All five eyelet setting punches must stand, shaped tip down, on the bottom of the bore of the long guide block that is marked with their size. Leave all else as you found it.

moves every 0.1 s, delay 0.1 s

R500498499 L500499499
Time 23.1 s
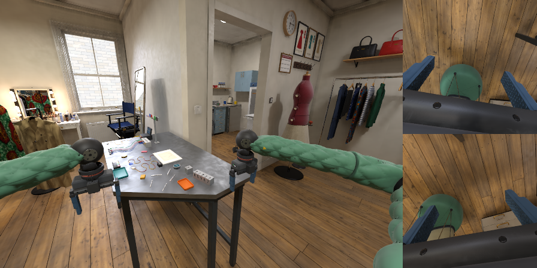C517 R545602393500600500588500548110e657564338 L406601362500600500588500548110e325561267

R495497500
R487496503499500499500
R476494508498500499500
R465492513497500498500 L499499499
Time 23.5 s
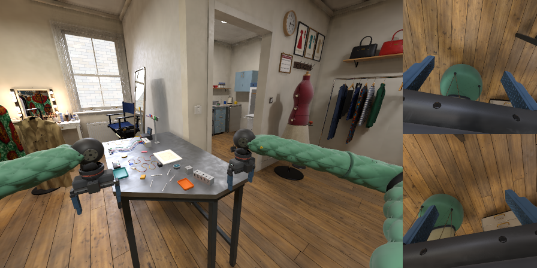C517 R540601395501600498588500548110e652567344 L406601363500600500588500548110e325562267

R455489516497500498500
R445487520497500498500 L499498498
R441486522497500498500
R440485522497500498500e433514548
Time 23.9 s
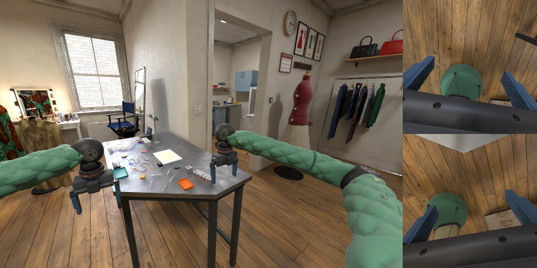C517 R519597404504600493588500548110e631576364 L406601362500600500588500548110e325561266

R441485521498500498500
R439485522498500498500 L501498498
R439486522497500498500e429502535
R440486522497500499500e432490530
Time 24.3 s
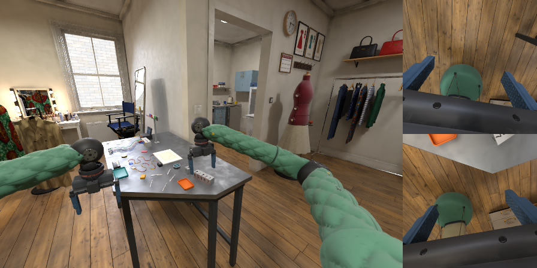C517 R495591413507599488588500548110e604578380 L406601362500600500588500548110e325561266

R440485523498500499500e434483526
R440485523498500499500e434472523
R440486522498500498500e439459518
R439485522498500498500e438444514 L500498498e502502504
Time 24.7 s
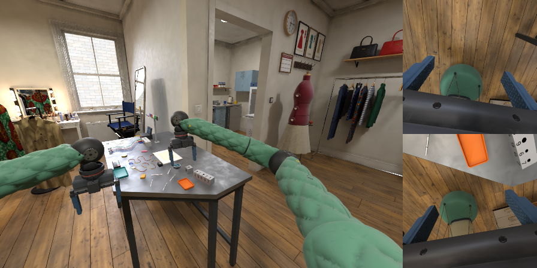C517 R471586423509598484588500548110e580566389 L407601362500600500588500548110e326561266

R440485522498500499500e436439509
R441485523497500499500e430441504
R448486521498500499500e433447499 L500498499
R460489516499500500500e443463497
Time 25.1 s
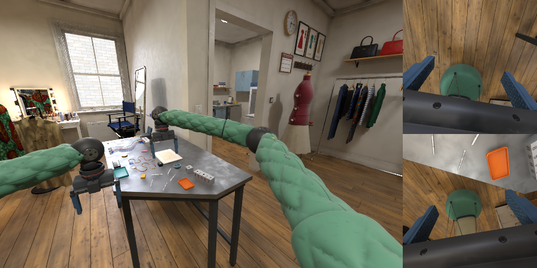C517 R447581432512597479587499548110e556541391 L407601362500600500588500548110e326561266

R474492511e457483498
R484495507500500501500
R492497504 L501498499
hold
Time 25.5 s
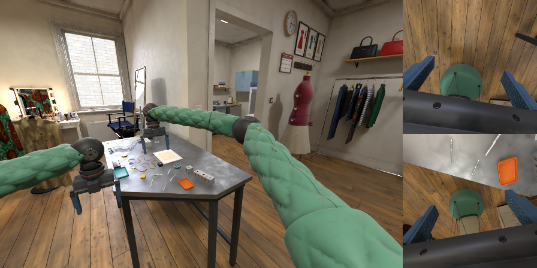C517 R439579436512597478587500548110e546536390 L407601362500600500588500548110e326561266

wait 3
R500499499
R500498498
R501497498 L500499499
hold
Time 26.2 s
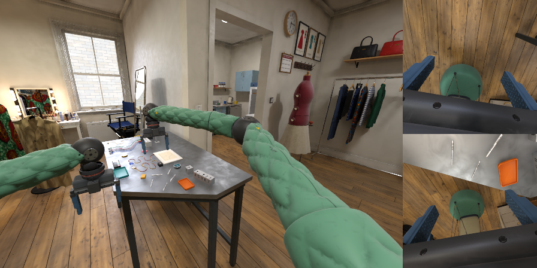C517 R439579436512597479588500548110e546536390 L407601362500600500588500548110e326561266

hold
hold
R498505501497502499460
R495513503494504499460
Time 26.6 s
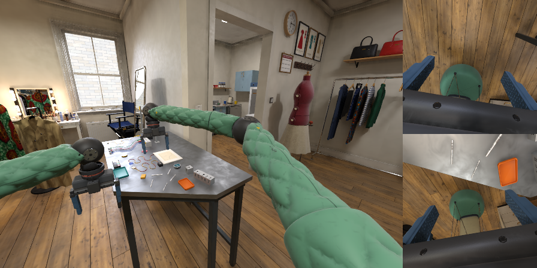C517 R439579437512597477588501548106e545536390 L407601362500600500588500548110e326561266

R492524505491507498460
R490531506490509498460
R488540507489511497460
R487544506489512496460
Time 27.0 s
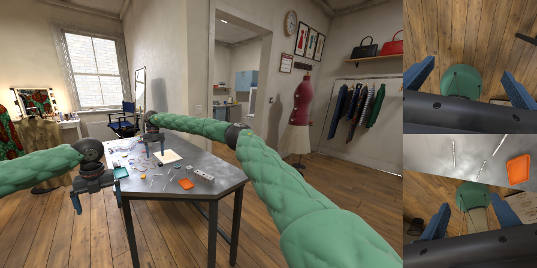C517 R435592439511592462593504536044e536545391 L407601362500600500588500548110e326561266

R487547506489512495500
R488547506490511495500
R489543505489510495500
R491536504489509495500 L501498499
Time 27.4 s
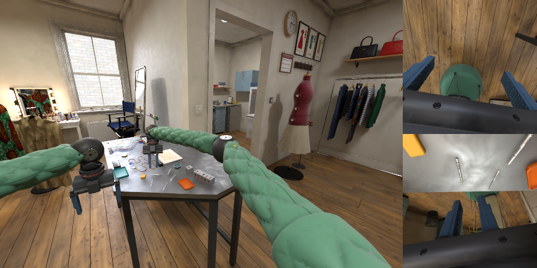C517 R430612443510584446598501520026e522559389 L407601362500600500588500548110e326561266

R493526502491507497500e448526486
R496519501493504498500e451519484
R498511500496502499500e456510486
R499505499498501499500e463507486
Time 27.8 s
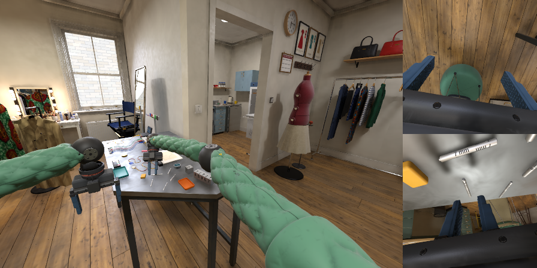C517 R427621444509577436599500513026e510564386 L407601361500600500588500548110e326561266

R501501499
hold
hold
hold
R502507495501500500496
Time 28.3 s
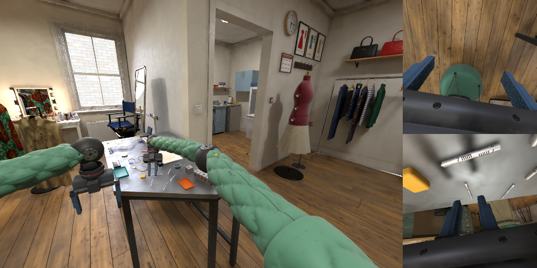C517 R427621444509576436599499513026e508564386 L407601362500600500588500548110e326561266

R501514493501501501491
R502517493
R502512495
R502508496
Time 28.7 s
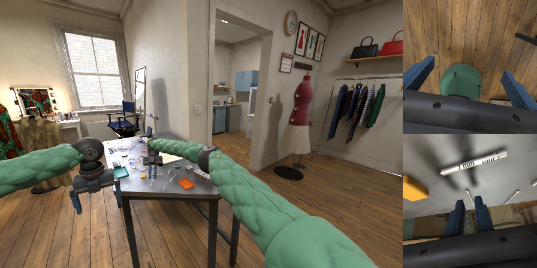C517 R427627443508577436599500512017e511566386 L407601362500600500588500548110e326561266

R501505497
R501502497
hold
hold
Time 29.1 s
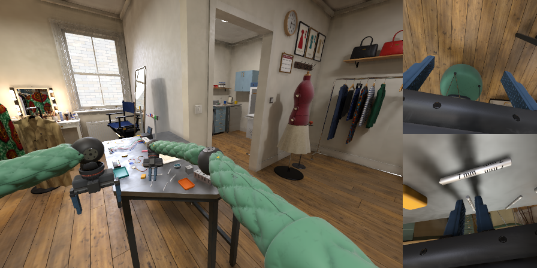C517 R427629442508577437599500512017e511567387 L407601362500600500588500548110e326561266

R502501497500500500483
hold
hold
hold
hold
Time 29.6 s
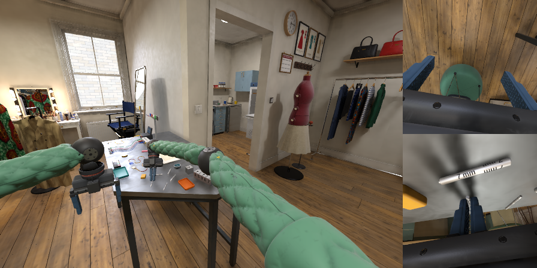C517 R427629443508577436599500512005e511567387 L407601362500600500588500548110e326561266

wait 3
R504496498502501497500
R508491498505503493500
R514483500509507487500
R521477501512511483500
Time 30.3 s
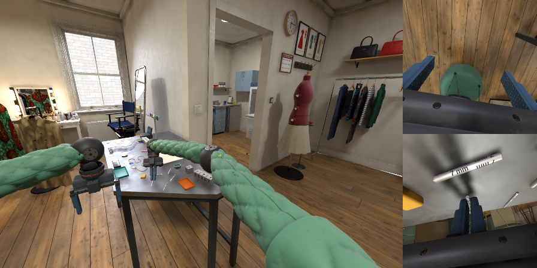C517 R430626442513580441599490507005e515563387 L407601362500600500588500548110e326561266

R530473502513514481500
R538472503513516481500e521474503
R547470505514518482500e529469504
R553469506515518482500e535471502
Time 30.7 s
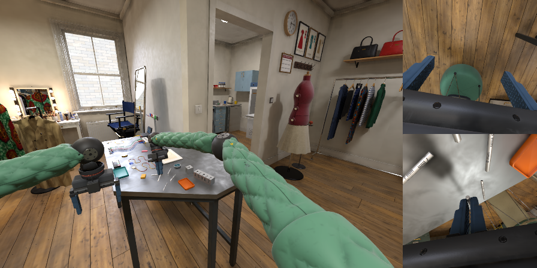C517 R441617444522585451593467485005e525553390 L407601362500600500588500548110e326561266

R559470505516518483500e539473502
R561473505517518483500e540474499
R560476504517518485500e538477498
R558479503517518486500e536479496
